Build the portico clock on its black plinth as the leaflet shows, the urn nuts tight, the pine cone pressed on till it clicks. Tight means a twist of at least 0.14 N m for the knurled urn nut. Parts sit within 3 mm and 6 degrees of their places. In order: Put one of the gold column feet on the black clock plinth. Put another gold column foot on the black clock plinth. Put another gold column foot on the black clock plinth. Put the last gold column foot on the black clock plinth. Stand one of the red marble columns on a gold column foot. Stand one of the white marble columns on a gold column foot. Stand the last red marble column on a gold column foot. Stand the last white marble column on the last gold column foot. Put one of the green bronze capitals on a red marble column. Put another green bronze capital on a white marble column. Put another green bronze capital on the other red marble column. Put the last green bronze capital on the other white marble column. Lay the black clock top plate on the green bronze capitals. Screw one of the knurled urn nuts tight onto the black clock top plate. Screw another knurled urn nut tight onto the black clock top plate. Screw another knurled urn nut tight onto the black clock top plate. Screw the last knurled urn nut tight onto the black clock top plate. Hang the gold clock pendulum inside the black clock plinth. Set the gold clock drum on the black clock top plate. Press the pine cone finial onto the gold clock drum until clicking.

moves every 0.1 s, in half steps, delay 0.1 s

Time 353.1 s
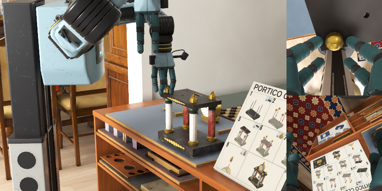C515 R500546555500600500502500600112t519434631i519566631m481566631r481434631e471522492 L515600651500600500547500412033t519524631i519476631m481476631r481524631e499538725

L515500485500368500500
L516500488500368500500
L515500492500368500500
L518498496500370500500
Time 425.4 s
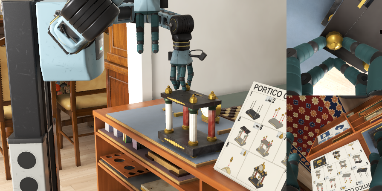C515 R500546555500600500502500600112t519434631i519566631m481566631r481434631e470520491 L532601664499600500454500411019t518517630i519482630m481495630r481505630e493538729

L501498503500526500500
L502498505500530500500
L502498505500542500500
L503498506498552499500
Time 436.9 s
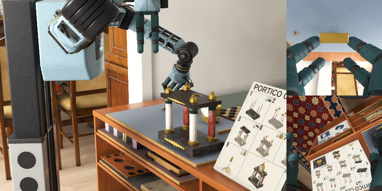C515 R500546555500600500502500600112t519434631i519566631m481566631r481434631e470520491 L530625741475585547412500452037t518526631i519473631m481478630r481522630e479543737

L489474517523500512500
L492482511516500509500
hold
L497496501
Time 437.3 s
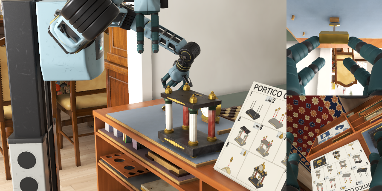C515 R501546555500600500502500600112t519434631i519566631m481566631r481434631e470520491 L528622743470578555412500452037t518526631i519473631m481478630r481522630e481543736

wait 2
Lt500495499i500508498m500504499r500496499
L498496499t500484495i500524492m500520493r500480493
L498482499t500473488i500540480m500535481r500465481
L497462496500498500500t500467483i500548470m500539473r500461473
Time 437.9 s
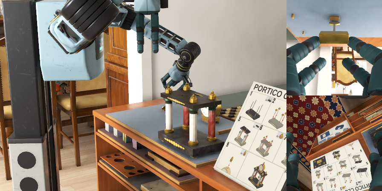C515 R501546555500600500502500600112t519434631i519566631m481566631r481434631e470520491 L528621743470578555412500452035t518524631i519474631m481487628r481513628e480543736

L498442487498492499500m500527481r500474481
L500426475495486497500t500467484i500550468m500527481r500474481
L501416460491478495500
L504410446490472493500
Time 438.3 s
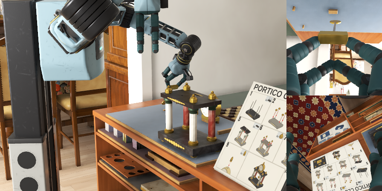C515 R500546555500600500502500600112t519434631i519566631m481566631r481434631e470520491 L528611741468579552415500448033t518523630i519474631m481495624r481505624e478541737

L503410436489466492500
L502410428487462491500
Re500500500 L503414427486458488500e514476494
L504418425486458488500e515472492
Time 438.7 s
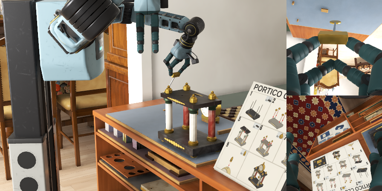C515 R501546555500600500502500600112t519434631i519566631m481566631r481434631e470520491 L529596729464585539427500432033t518523630i519474631m481496625r481505625e479537737

L503424422487458486500e513468493
L502428421487458486500e513472493
L502432421490456485500e510474494
L503436420490456485500e510478494
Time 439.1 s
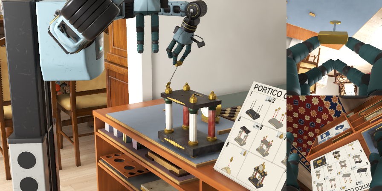C515 R501546555500600500502500600112t519434631i519566631m481566631r481434631e470520491 L530583715464591523446500416033t518523630i519474631m481496625r481505625e481532736

L503440418491456484500
L503442415492456482500
L504446413493456483500
L505450412494458481500
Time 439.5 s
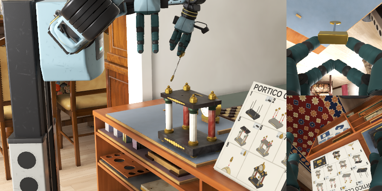C515 R501546555500600500502500600112t519434631i519566631m481566631r481434631e470520491 L531572701470595510470501404033t518523630i519474631m481496625r481505625e483529735

L505454407494458481500
L506456405496458482500
L506460401497456480500
L507466395499456481500e536466472
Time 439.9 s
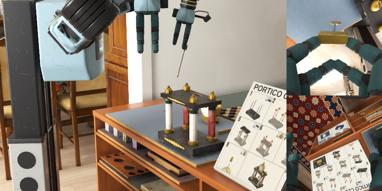C515 R500546555500600500502500600112t519434631i519566631m481566631r481434631e470520491 L533564684480598502495501400033t518523630i519474631m481496625r481505625e488526732

L510472389500456479500
L510480385502458480500
L511490383502460480500
L510502385502462483500
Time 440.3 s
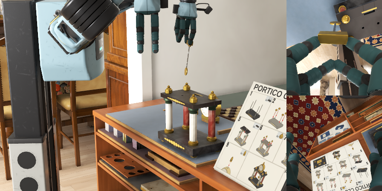C515 R500546555500600500502500600112t519434631i519566631m481566631r481434631e470520491 L535560665492600500521501402033t518523630i519474631m481496625r481505625e496520724

L510516394501466485500
L506528408500472487500
L505538428501478489500
L503542447500482491500
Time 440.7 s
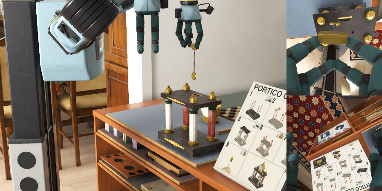C515 R501547555500600500502500600112t519434631i519566631m481566631r481434631e470520491 L537563647500600501540501408033t518523630i519474631m481496625r481505625e505517714

L502542467501486494500
L501536482500490496500e511504488
L499524493e503498495
Le501498498
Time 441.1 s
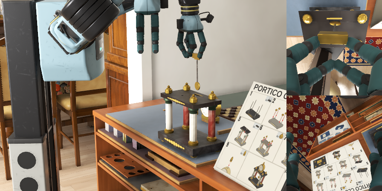C515 R501546555500600500502500600112t519434631i519566631m481566631r481434631e470520491 L538570641503600503547501412033t518523630i519474631m481496625r481505625e508517711

hold
hold
hold
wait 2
L496498503
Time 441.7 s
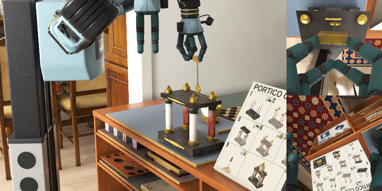C515 R501547555500600500502500600112t519434631i519566631m481566631r481434631e470520491 L538571641504600502548500412033t518523630i519474631m481496625r481505625e508517711

hold
L496498503
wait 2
L498500504t500468485i500550467m500526480r500473480
L497502505
L496504507
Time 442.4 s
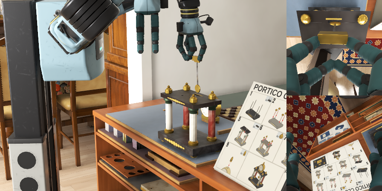C515 R501546555500600500502500600112t519434631i519566631m481566631r481434631e470520491 L538571642504600502548500412033t518523630i519474631m481496625r481505625e507518712

L496506507
L495506504
L495508504
L496508503
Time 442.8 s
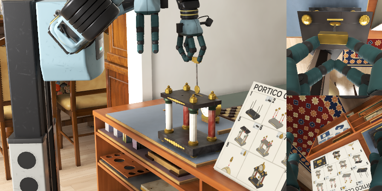C515 R500546555500600500502500600112t519434631i519566631m481566631r481434631e470520491 L538572643504600502548500412033t518523630i519474631m481496625r481505625e507518712

L499510502
L497510501
L497512501
L497508501
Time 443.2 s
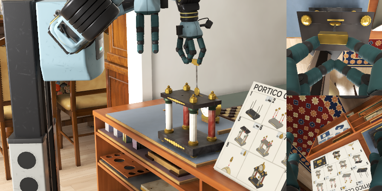C515 R501546555500600500502500600112t519434631i519566631m481566631r481434631e470520491 L538574643504600502548500412033t518523630i519474631m481496625r481505625e507519713

hold
hold
hold
L497508501
L497516501
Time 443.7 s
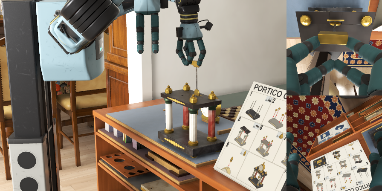C515 R500546555500600500502500600112t519434631i519566631m481566631r481434631e470520491 L538575643504600502548500412033t518523630i519474631m481496625r481505625e507519713

L497524501
L499528502
L497536501
L497540501
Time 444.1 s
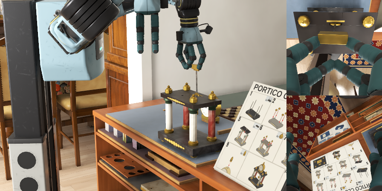C515 R501546555500600500502500600112t519434631i519566631m481566631r481434631e470520491 L538580643504600502548500412033t518523630i519474631m481496625r481505625e508522713

L498546499
L498550499
L499550497i499550466
L499548497
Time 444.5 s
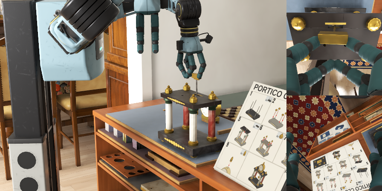C515 R500546555500600500502500600112t519434631i519566631m481566631r481434631e470520491 L538589642504600502548500412033t518523630i519474631m481496625r481505625e509525712

L499544497
L498538499
L498530499499498497500
L497522501
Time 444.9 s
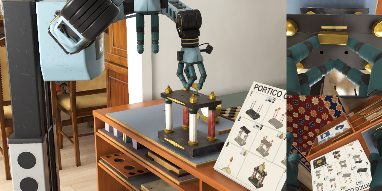C515 R501546555500600500502500600112t519434631i519566631m481566631r481434631e470520491 L538597642504600502548500412033t518523630i519474631m481496625r481505625e510528711

L497512501
hold
hold
hold
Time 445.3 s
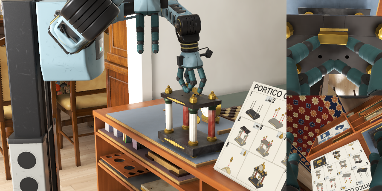C515 R500546555500600500502500600112t519434631i519566631m481566631r481434631e470520491 L538599642504600502548500413033t518523630i519474631m481496625r481505625e510529711

L499502502
L500504500
L500508500
L497508501
L497508501t501468486i499550466
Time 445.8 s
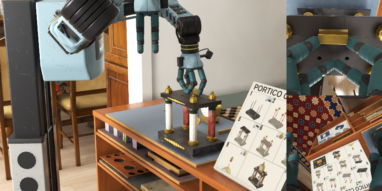C515 R501546555500600500502500600112t519434631i519566631m481566631r481434631e470520491 L539600642504600502548500412033t518523630i519474631m481496625r481505625e511530711

L497508501i499550466
Li499550466
Li499550466
hold
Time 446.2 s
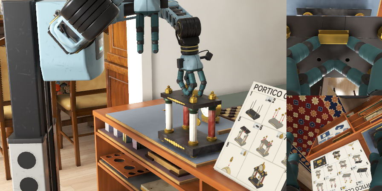C515 R500546555500600500502500600112t519434631i519566631m481566631r481434631e470520491 L538601642505600502548500412033t519523630i519475631m481496625r481505625e511530711

L499502502
hold
Lt500474490i499541478m500521486r500479486
Lt500491498i500515496m500508496r500492496
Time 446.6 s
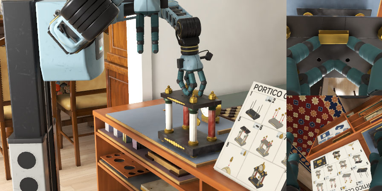C515 R500546555500600500502500600112t519434631i519566631m481566631r481434631e470520491 L538601642505600502548500412033t519524630i519475631m481496625r481505625e511530711

Lt500501500i500499500m500499500r500501500
Lt500503500i500497500m500497500r500503500
Lt500505500i500495500m500495500r500504500
L497502501t500516500i500485500m500476504r500523504
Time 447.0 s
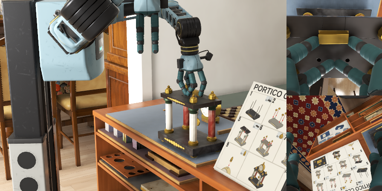C515 R501547555500600500502500600112t519434631i519566631m481566631r481434631e470520491 L539601642505600502548500412040t519527631i519471631m481492625r481508625e511530711

Li500483500m500473505r500526505
Lt500508500i500482499m500476504r500524504
Li500488499m500484502r500515502
Lt499498500i500501500m500487502r500512502
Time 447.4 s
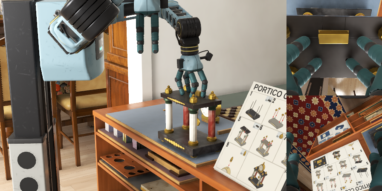C515 R500546555500600500502500600112t519434631i519566631m481566631r481434631e470520491 L538601642505600502548500413069t519539631i519454630m481472630r481531630e511530711

L499498502i500507501m500486502r500510502e500494500
L498474504500498500500i500508501m500484501r500509501e496484503
L499450511502494501500m500483501r500507501e493474505
L505434525500484500500i500503500m500497500r500501500
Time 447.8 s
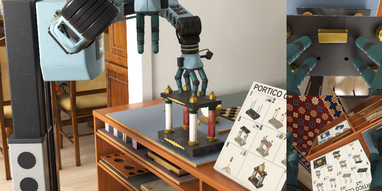C515 R501547555500600500502500600112t519434631i519566631m481566631r481434631e470520491 L539598642504600502550500413062t518538631i519460631m481458631r481541631e510528711

L513436543499472502500m500503500r500497500
L526452569499460502500m500506500
L536468590499448502500
L541486606499438502500
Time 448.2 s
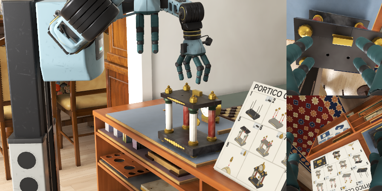C515 R500546555500600500502500600112t519434631i519566631m481566631r481434631e470520491 L543588652503600502568499426061t518538631i519462631m481461631r481539631e504526718

L542498611499432502500
L542512611499428502500
L541520609499426502500
L541530606500426500500e474512522
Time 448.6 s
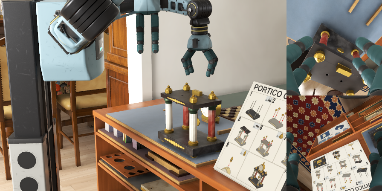C515 R500546555500600500502500600112t519434631i519566631m481566631r481434631e470520491 L551589672501600501592500462061t518538631i519462631m481462631r481538631e497528726

L541536606500426500500e475512521
L540544603500426500500e483512514
L538550602500428500500
L536556597501432498500
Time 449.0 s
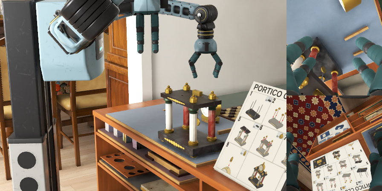C515 R500546555500600500502500600112t519434631i519566631m481566631r481434631e470520491 L558597690499600500600501506061t518538631i519462631m481462631r481538631e493531729

L534560589501438498500
L527562576501448498500
L521562562501458498500
L514558542501470498500
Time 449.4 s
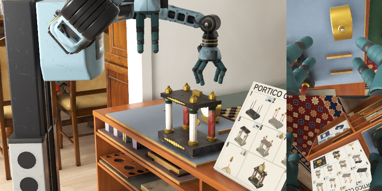C515 R501546555500600500502500600112t519434631i519566631m481566631r481434631e470520491 L563608705499600500592501539061t518538631i519462631m481462631r481538631e493534729

L508550523501480498500
L504532509
L501516503501496498500
L497504501501498498500
